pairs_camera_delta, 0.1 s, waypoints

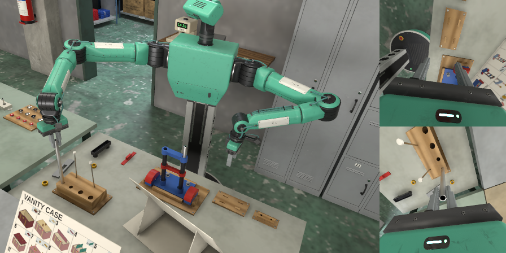R -579 74 1321, -10 83 55, -67 35 -65, 15. L 197 156 1439, -11 82 56, -45 45 -77, 60. Base. Camera 1141, 10 -83 -55

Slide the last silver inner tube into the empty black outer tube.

R: position x=+3 y=-17 z=-11 rotation rx=-0.3 ry=+0.0 rz=-0.3 grip=-14 | L: position x=+1 y=+0 z=+0 rotation rx=-0.6 ry=+0.8 rz=-0.1 | base forward=+0 left=+0 turn_left=+0.0
